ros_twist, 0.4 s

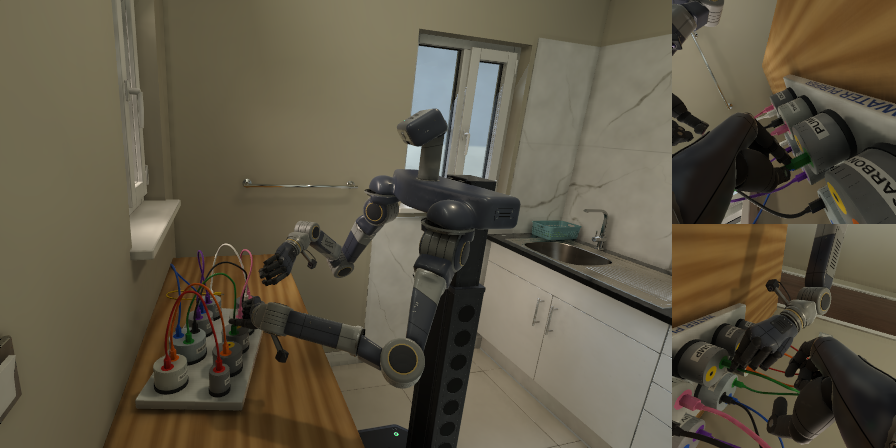R 509 -54 1044, 88 8 -47, -9 100 0, 16, tips 17 25 106, 17 68 108, 7 44 74, -10 40 66, -22 39 60. L 578 2 942, 77 -48 -41, 56 82 9, 0, tips 7 -41 124, 16 -54 126, 6 -45 63, -10 -43 56, -22 -42 51. Base. Camera 589 989 1504, -27 -93 -26, -96 26 6

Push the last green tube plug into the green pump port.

right_twist: {linear: {x: -0.001, y: -0.001, z: 0.001}, angular: {x: 0.00, y: 0.00, z: 0.00}}
right_gripper: {position: 0.016}
right_thumb: {thumb_x: 0.000, thumb_y: 0.000, thumb_z: 0.000}
right_index: {index_x: 0.000, index_y: 0.000, index_z: 0.000}
right_middle: {middle_x: 0.000, middle_y: 0.000, middle_z: 0.000}
right_ring: {ring_x: 0.000, ring_y: 0.000, ring_z: 0.000}
right_little: {little_x: 0.000, little_y: 0.000, little_z: 0.000}
left_twist: {linear: {x: 0.007, y: 0.012, z: -0.003}, angular: {x: 0.00, y: 0.00, z: 0.00}}
left_gripper: {position: 0.000}
left_thumb: {thumb_x: -0.002, thumb_y: 0.002, thumb_z: -0.001}
left_index: {index_x: 0.000, index_y: 0.000, index_z: 0.000}
left_middle: {middle_x: 0.000, middle_y: 0.000, middle_z: 0.000}
left_ring: {ring_x: 0.000, ring_y: 0.000, ring_z: 0.000}
left_little: {little_x: 0.000, little_y: 0.000, little_z: 0.000}
cmd_vel: {linear: {x: 0.000, y: -0.001}, angular: {z: -0.002}}
